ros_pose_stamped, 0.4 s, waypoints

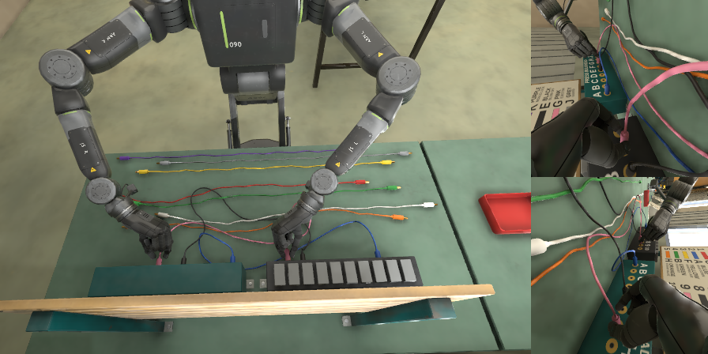R 630 -277 62, 72 1 -69, -1 100 1, 9, tips 15 30 124, 15 64 125, 6 43 74, -10 41 66, -21 39 60. L 645 77 59, 78 1 -62, -2 100 -2, 1, tips 17 -35 124, 17 -57 126, 7 -45 63, -10 -43 56, -22 -41 51. Base. Camera 832 32 809, -50 -1 -87, 4 100 -3
right_pose: {position: {x: 0.6303, y: -0.2772, z: 0.0617}, orientation: {x: 0.000, y: 0.919, z: 0.007, w: 0.394}}
right_gripper: {position: 0.0091}
right_thumb: {thumb_x: 0.0152, thumb_y: 0.0296, thumb_z: 0.1241}
right_index: {index_x: 0.0153, index_y: 0.0640, index_z: 0.1253}
right_middle: {middle_x: 0.0063, middle_y: 0.0435, middle_z: 0.0740}
right_ring: {ring_x: -0.0100, ring_y: 0.0406, ring_z: 0.0658}
right_little: {little_x: -0.0210, little_y: 0.0388, little_z: 0.0597}
left_pose: {position: {x: 0.6445, y: 0.0775, z: 0.0593}, orientation: {x: -0.014, y: 0.901, z: -0.004, w: 0.434}}
left_gripper: {position: 0.0012}
left_thumb: {thumb_x: 0.0169, thumb_y: -0.0350, thumb_z: 0.1240}
left_index: {index_x: 0.0169, index_y: -0.0574, index_z: 0.1255}
left_middle: {middle_x: 0.0066, middle_y: -0.0451, middle_z: 0.0627}
left_ring: {ring_x: -0.0100, ring_y: -0.0429, ring_z: 0.0559}
left_little: {little_x: -0.0219, little_y: -0.0415, little_z: 0.0507}
base: {forward: 0.0000, left: 0.0000, turn_left: 0.000}

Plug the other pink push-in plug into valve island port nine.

right_pose: {position: {x: 0.6311, y: -0.2772, z: 0.0610}, orientation: {x: 0.000, y: 0.919, z: 0.007, w: 0.393}}
right_gripper: {position: 0.0093}
right_thumb: {thumb_x: 0.0146, thumb_y: 0.0292, thumb_z: 0.1238}
right_index: {index_x: 0.0151, index_y: 0.0643, index_z: 0.1253}
right_middle: {middle_x: 0.0062, middle_y: 0.0434, middle_z: 0.0741}
right_ring: {ring_x: -0.0100, ring_y: 0.0407, ring_z: 0.0658}
right_little: {little_x: -0.0207, little_y: 0.0387, little_z: 0.0597}
left_pose: {position: {x: 0.6373, y: 0.0799, z: 0.0668}, orientation: {x: -0.015, y: 0.900, z: -0.003, w: 0.436}}
left_gripper: {position: 0.0001}
left_thumb: {thumb_x: 0.0189, thumb_y: -0.0582, thumb_z: 0.1149}
left_index: {index_x: 0.0200, index_y: -0.0342, index_z: 0.1146}
left_middle: {middle_x: 0.0065, middle_y: -0.0443, middle_z: 0.0631}
left_ring: {ring_x: -0.0099, ring_y: -0.0425, ring_z: 0.0559}
left_little: {little_x: -0.0213, little_y: -0.0408, little_z: 0.0512}
